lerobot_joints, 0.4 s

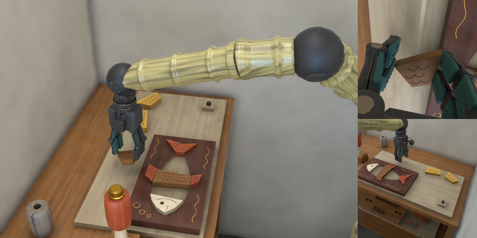R joints 129 -10 -47 81 44 -69 90, 822 -478 97, 1 0 -100, -68 73 0, 57. Torso joints 423. Base. Camera 1125 466 906, -36 -73 -58, -90 44 0
{"j1.pos": 128.6, "j2.pos": -9.7, "j3.pos": -46.8, "j4.pos": 80.9, "j5.pos": 43.6, "j6.pos": -68.9, "j7.pos": 90.0, "grip.pos": 51, "t1.pos": 423.5, "forward.pos": 0.0, "left.pos": 0.0, "turn_left.pos": 0.0}

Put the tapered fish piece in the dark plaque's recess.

{"j1.pos": 135.4, "j2.pos": -7.6, "j3.pos": -38.4, "j4.pos": 86.9, "j5.pos": 35.0, "j6.pos": -62.8, "j7.pos": 54.4, "grip.pos": 42, "t1.pos": 424.3, "forward.pos": 0.0, "left.pos": 0.0, "turn_left.pos": 0.0}
